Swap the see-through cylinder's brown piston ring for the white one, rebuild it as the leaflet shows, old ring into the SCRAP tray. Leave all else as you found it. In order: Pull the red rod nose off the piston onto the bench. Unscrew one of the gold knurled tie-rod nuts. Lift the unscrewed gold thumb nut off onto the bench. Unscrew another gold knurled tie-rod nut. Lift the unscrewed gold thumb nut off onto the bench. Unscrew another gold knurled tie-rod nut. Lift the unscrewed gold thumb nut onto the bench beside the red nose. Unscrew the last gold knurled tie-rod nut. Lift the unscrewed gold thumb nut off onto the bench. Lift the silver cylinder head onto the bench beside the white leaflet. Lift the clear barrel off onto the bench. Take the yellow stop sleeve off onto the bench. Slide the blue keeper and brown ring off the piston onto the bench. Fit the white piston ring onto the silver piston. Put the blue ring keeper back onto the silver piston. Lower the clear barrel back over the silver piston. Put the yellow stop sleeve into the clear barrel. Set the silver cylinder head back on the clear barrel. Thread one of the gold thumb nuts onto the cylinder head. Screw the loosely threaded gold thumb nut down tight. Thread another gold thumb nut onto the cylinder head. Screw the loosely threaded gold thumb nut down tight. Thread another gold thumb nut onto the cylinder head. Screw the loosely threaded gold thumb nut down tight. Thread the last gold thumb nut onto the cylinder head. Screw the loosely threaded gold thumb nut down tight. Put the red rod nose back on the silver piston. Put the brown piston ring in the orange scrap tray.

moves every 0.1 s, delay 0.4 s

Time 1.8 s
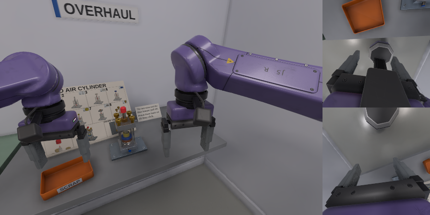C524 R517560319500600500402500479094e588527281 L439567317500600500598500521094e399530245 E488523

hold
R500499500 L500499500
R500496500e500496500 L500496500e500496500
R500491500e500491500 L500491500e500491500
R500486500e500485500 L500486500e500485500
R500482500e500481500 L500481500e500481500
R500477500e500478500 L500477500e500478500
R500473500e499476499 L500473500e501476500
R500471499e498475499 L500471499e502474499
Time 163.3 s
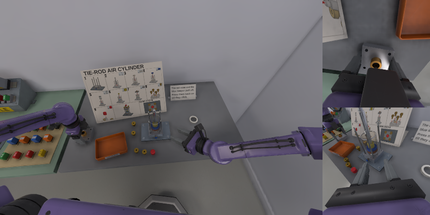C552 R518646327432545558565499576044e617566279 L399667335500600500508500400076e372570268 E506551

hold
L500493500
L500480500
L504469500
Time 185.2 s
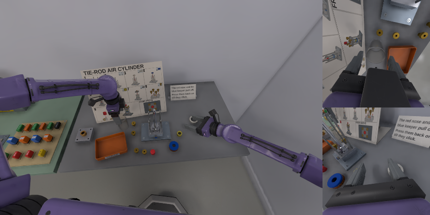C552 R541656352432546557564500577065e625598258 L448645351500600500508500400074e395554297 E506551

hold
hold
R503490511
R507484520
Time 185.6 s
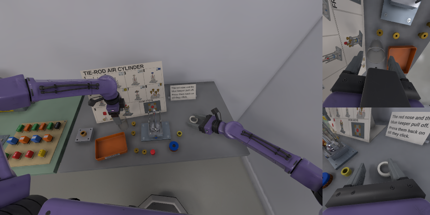C552 R545661356432546557564500577065e622605257 L448646351500600500508500400074e395554296 E506551

R507493519
R504511511
R501514504
R501507501
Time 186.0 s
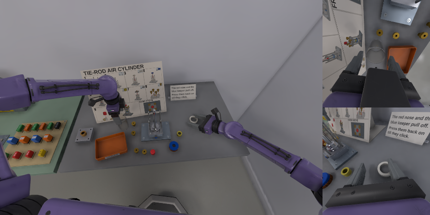C552 R546660357432546557565500576065e622605258 L448646351500600500508500400074e395554297 E506551

hold
hold
hold
R500502500
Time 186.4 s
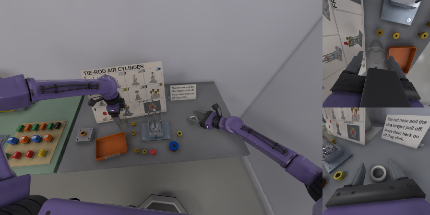C552 R547661363432546557564501576065e620606261 L448646351500600500508500400074e395554296 E506551

R500504500
R500506500
R500506500501500500500
R500506500
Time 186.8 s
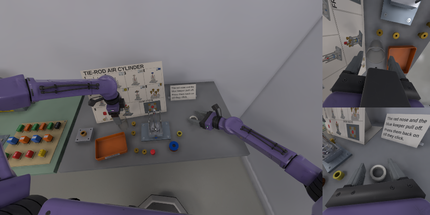C552 R548661363432546557565500576065e620606261 L448646351500600500508500400074e395554297 E506551

R500507500
R501506500
R501506500
hold
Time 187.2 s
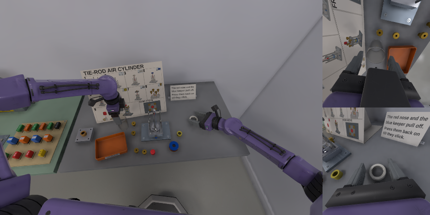C552 R548663363432545558565500576065e619608261 L448646351500600500508500400074e395554297 E506551

hold
hold
R500500500500500500460
R500500500500500500460
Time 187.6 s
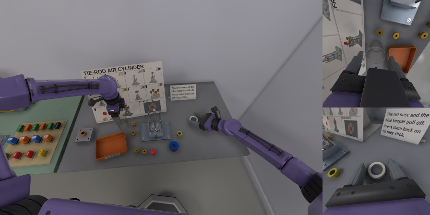C552 R548666363432545558565500576065e618609260 L448646351500600500508500400074e395554297 E506551

R500500500500500500460
R500500499500500500490
R500500499500500500490
R500500500500500500490
hold
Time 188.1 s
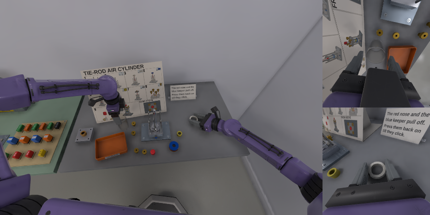C552 R548666363432545558564500576048e618610260 L448646351500600500508500400074e395554297 E506551

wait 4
Re502495503
R499500500e503489507
Re504485509
Re503485509
R500492500
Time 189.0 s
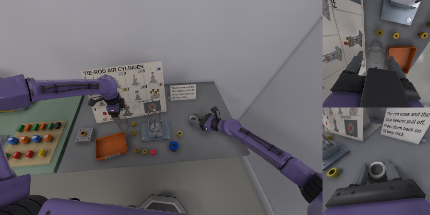C552 R548666363432545558565500576048e618610260 L448646351500600500508500400074e395554297 E506551

R499479499
R490467497
R477460495
R465458492
